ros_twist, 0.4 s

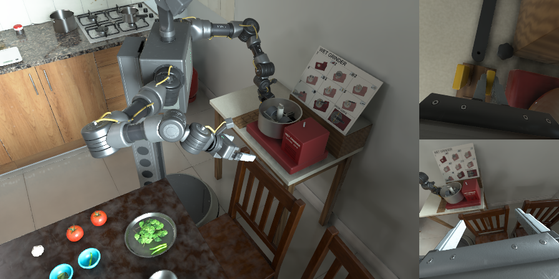R 355 -531 501, 68 44 -59, 58 -81 5, 110. L 570 290 74, 33 21 -92, 52 -85 0, 13. Base. Camera 296 -1383 1314, -4 74 -67, 100 4 -1

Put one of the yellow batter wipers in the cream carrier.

right_twist: {linear: {x: 0.000, y: 0.000, z: 0.000}, angular: {x: 0.00, y: 0.00, z: 0.00}}
right_gripper: {position: 0.110}
left_twist: {linear: {x: 0.000, y: 0.000, z: 0.070}, angular: {x: 0.00, y: 0.00, z: 0.00}}
left_gripper: {position: 0.000}
cmd_vel: {linear: {x: 0.000, y: 0.000}, angular: {z: 0.000}}
